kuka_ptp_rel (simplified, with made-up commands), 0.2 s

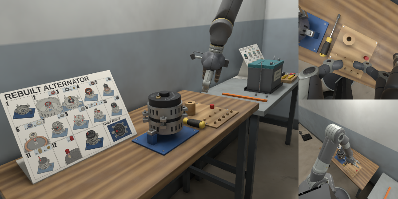R joints 68 30 8 129 -25 10 92, 292 -407 133, 12 -19 -97, -70 -71 6, 25, tips 0 -26 158, 30 124 157, 0 23 160, -30 125 157. Torso joints 863. Base. Camera 900 428 433, -34 -88 -31, -92 38 -7

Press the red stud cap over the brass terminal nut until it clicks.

PTP_REL {A1 4.41, A2 2.51, A3 2.02, A4 -2.17, A5 0.87, A6 2.20, A7 -7.82}
GRIP(25.4)
